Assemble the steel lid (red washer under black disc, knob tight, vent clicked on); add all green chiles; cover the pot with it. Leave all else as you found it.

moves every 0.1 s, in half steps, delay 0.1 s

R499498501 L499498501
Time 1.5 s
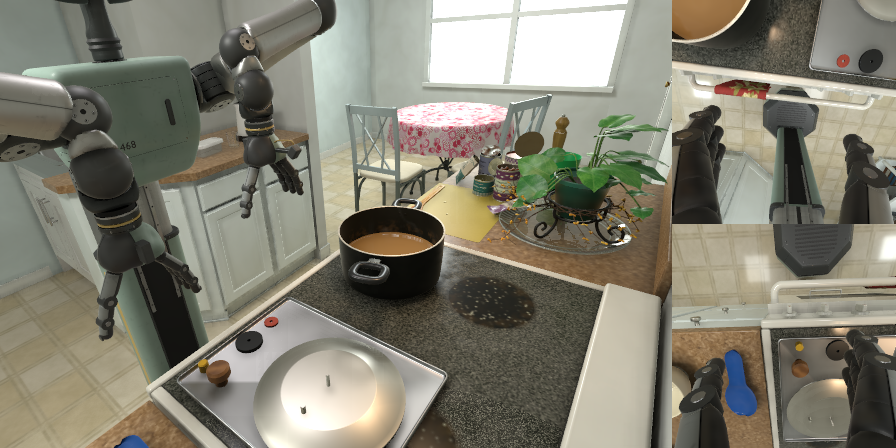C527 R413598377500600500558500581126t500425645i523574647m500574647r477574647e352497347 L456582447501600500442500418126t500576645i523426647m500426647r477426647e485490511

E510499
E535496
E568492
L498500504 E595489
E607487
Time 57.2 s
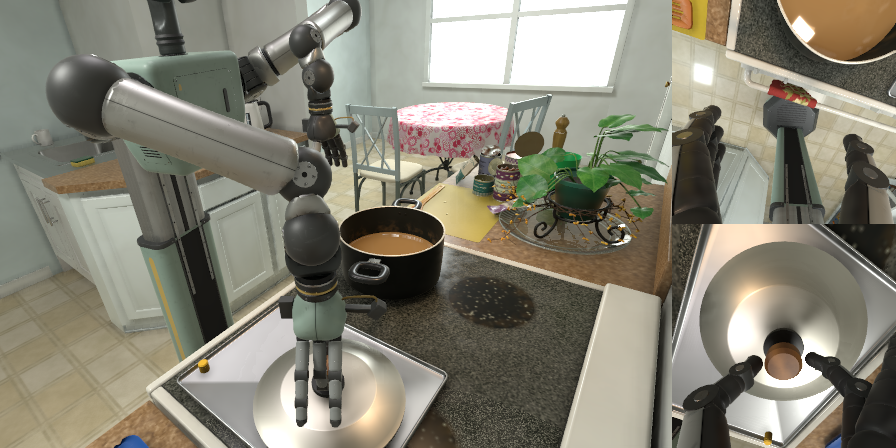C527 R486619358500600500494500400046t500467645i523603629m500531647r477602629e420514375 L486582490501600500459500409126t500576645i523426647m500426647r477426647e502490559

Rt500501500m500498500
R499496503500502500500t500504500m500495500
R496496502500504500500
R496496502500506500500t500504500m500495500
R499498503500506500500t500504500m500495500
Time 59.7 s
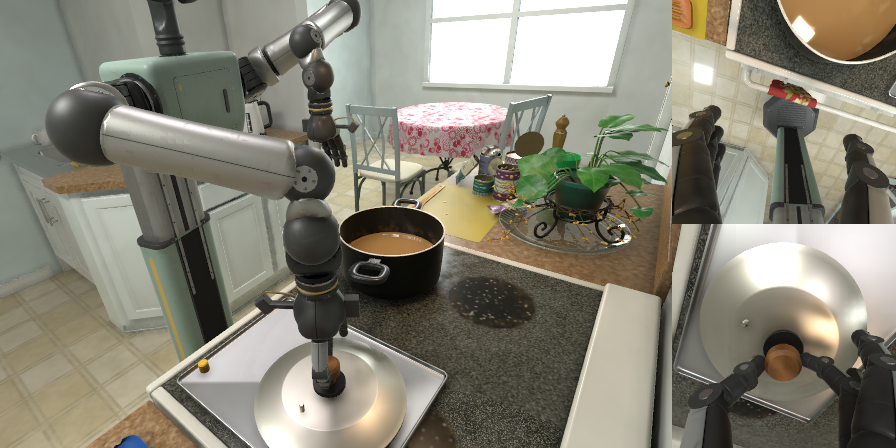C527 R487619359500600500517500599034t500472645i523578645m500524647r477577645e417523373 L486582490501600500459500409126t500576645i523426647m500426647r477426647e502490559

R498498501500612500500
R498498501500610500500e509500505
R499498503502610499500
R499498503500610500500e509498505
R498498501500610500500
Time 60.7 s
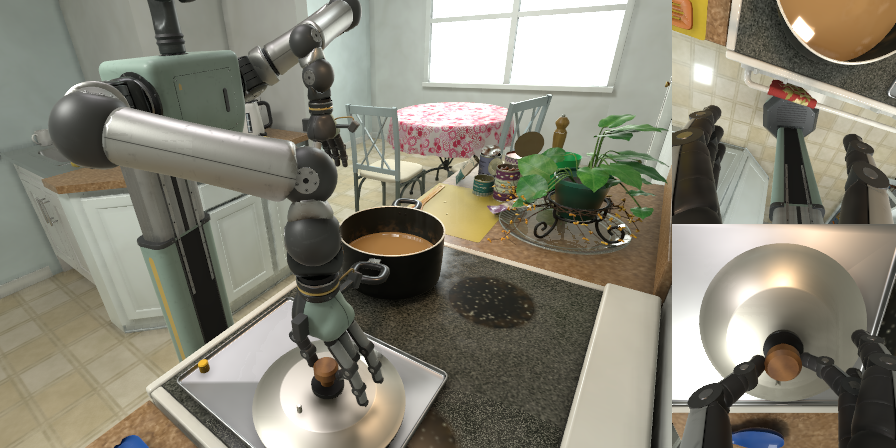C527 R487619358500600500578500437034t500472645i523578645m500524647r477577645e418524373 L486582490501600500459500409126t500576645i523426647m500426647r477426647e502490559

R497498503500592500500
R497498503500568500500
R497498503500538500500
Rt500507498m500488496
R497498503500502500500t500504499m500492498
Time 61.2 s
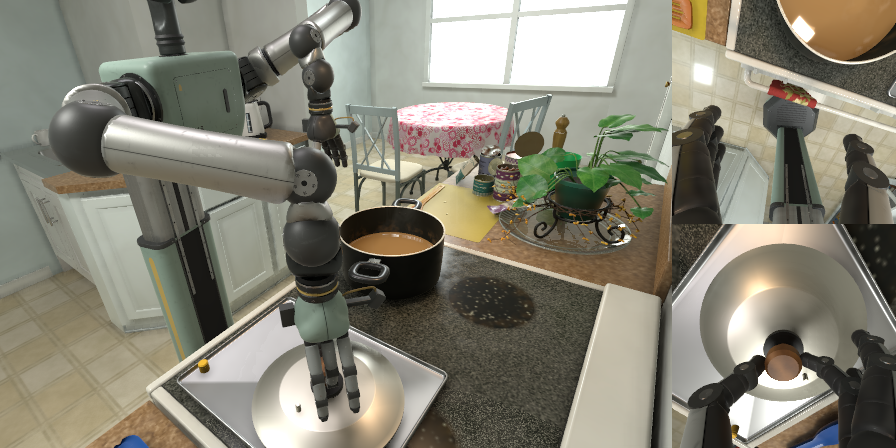C527 R487619358500600500525500403034t500472645i523578645m500524647r477577645e417526372 L486582490501600500459500409126t500576645i523426647m500426647r477426647e502490559

Rt500503499i500503499m500494498r500504499
Rt500502500m500495499
R499498503500498500500t500501500i500501500m500498500r500501500
R499498503499492498500t500499500i500498501m500499500r500497501
R499498503499470498500m500501500
R499498503500444500500t500499500
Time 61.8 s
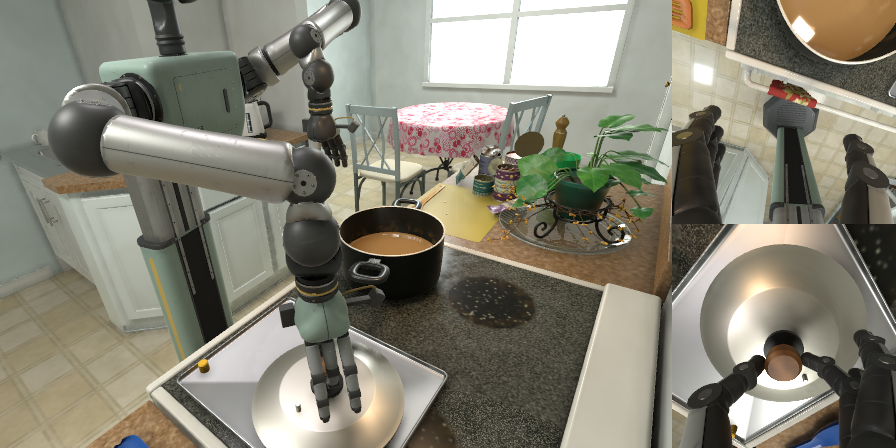C527 R487619358500600500530500405037t500471645i523579644m500526647r477579645e417526372 L486582490501600500459500409126t500576645i523426647m500426647r477426647e502490559

R499498503498418501500t500499500i500499500m500501500
R499498503498400501500t500497500i500501499m500503500r500501499e512482508
R500496504500390500500t500496500m500504500
R500496504500390500500t500496500
R497498503500390500500t500498500e513482510
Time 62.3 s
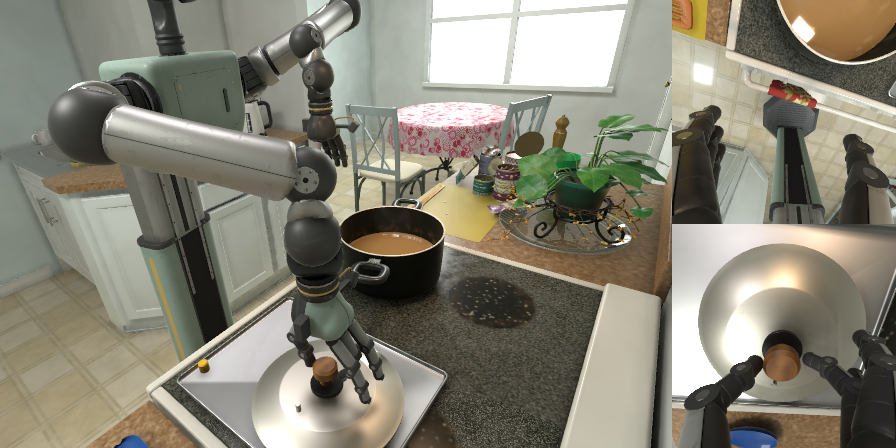C527 R487619358500600500592500460043t500468645i523579644m500529647r477578644e418523373 L486582490501600500459500409126t500576645i523426647m500426647r477426647e502490559

R497498503500390500500i500508496m500502500r500509496
R499496503497390499500t500501500i500512493r500515492
R497498503497390499500i500517490r500514492
R497498503500392500500r500515490
R497496503500392500500i500509494e509500505
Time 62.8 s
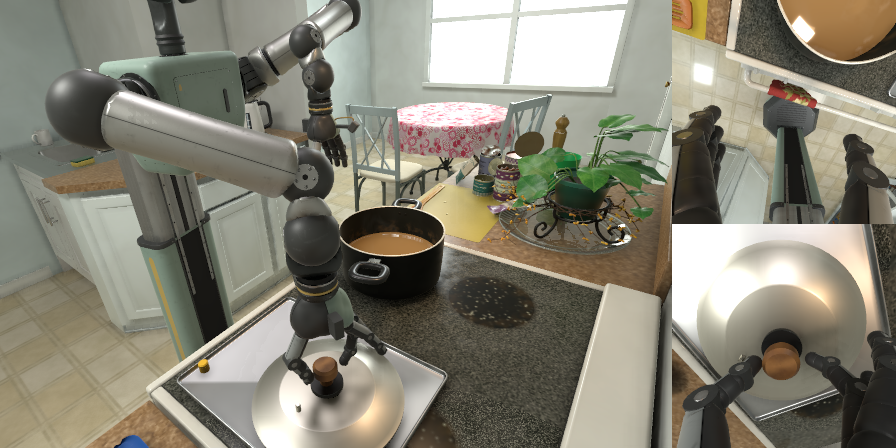C527 R486619359500600500581500559046t500467645i523593637m500531647r477592637e419518374 L486582490501600500459500409126t500576645i523426647m500426647r477426647e502490559

R497496503498392501500i500507494r500508494e508508503
R497500503498392501500r500504496
R499498503500392500500i500504497e508506503
R497496503500392500500
R496498502500390500500e505506502
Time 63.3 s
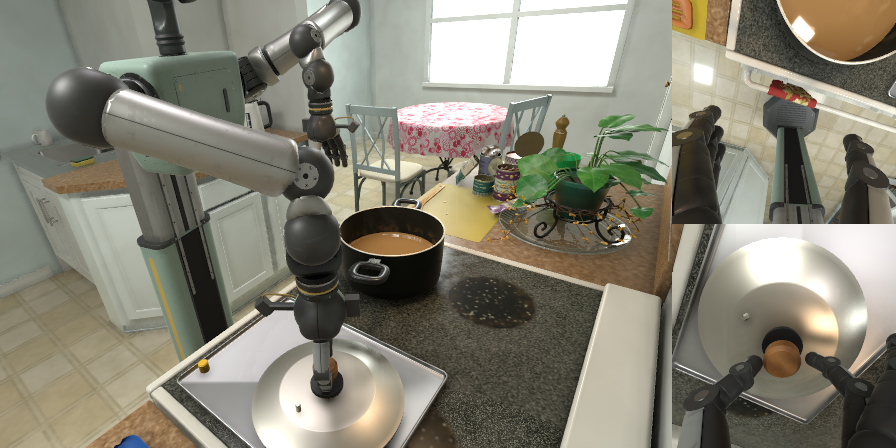C527 R486619359500600500492500600046t500467645i523602629m500531647r477601630e419517374 L486582490501600500459500409126t500576645i523426647m500426647r477426647e502490559

R499498503497390499500
R497500503498390501500e505506502
R499496503500392500500e505508502
R498498501500392500500
R498496501498390501500e506502504
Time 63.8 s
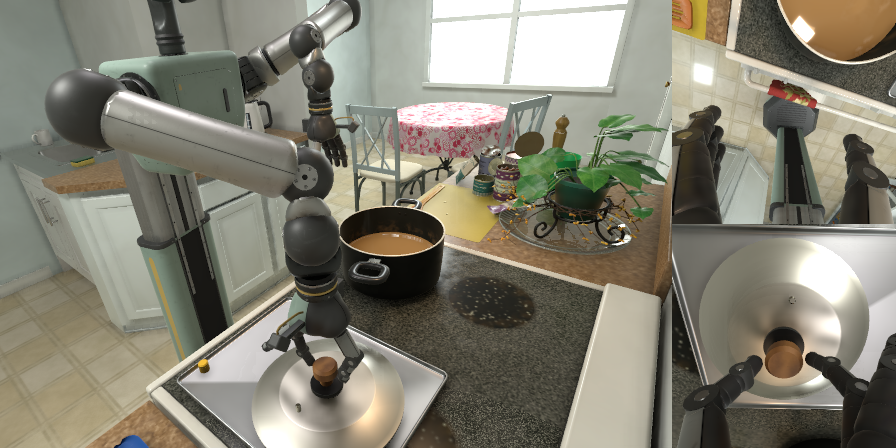C527 R486619359500600500410500544046t500467645i523602629m500531647r477602629e419518374 L486582490501600500459500409126t500576645i523426647m500426647r477426647e502490559

R499496503498390501500
R496500502500394500500e505506502
R499496503500410500500
R496498502500430500500e505504502
R499496503499460498500
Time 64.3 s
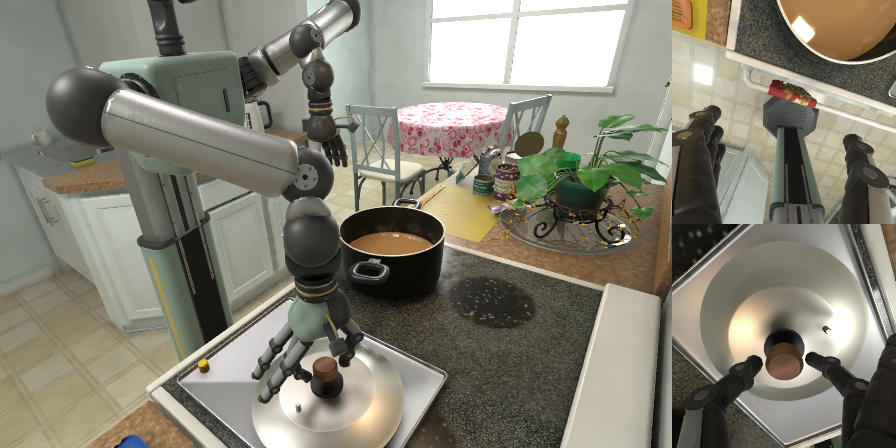C527 R486619358500600500412500453046t500467645i523602629m500531647r477602629e419517374 L486582490501600500459500409126t500576645i523426647m500426647r477426647e502490559

hold
R499498503
hold
Rt500502500m500498500
R496496502500502500500t500505500m500495500
R494494501500504500500
